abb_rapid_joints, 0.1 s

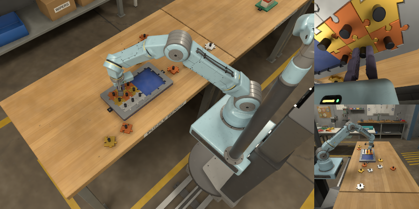R joints -35 50 0 77 -17 62 34, 567 348 36, 0 -1 -100, 27 96 -1, 13. Torso joints 502. Base. Camera -117 735 1060, 39 -38 -84, -68 -73 1
MoveAbsJ [-34.5,50.1,-0.1,77.5,-16.9,61.9,33.8], vmax, fine, tool0;
g_MoveTo 13.2;
Set_torso [502.3];
Set_base [0.0,0.0,0.0];

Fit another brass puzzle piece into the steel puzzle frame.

MoveAbsJ [-34.4,50.1,-0.1,77.6,-16.8,61.7,33.8], vmax, fine, tool0;
g_MoveTo 26.3;
Set_base [0.0,0.2,0.0];
